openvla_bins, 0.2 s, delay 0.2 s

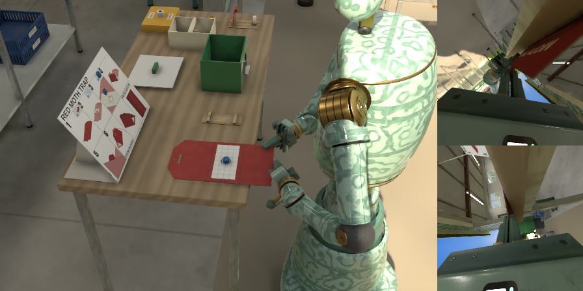R 168 7 1781, -77 44 -47, 3 75 66, 1. L 202 65 1699, -14 -49 86, -61 -64 -47, 4. Base. Camera 1201, -2 -74 -67

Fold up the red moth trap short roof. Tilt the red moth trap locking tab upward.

128 128 128 128 128 128 0 126 127 127 123 151 102 6 128 128 128
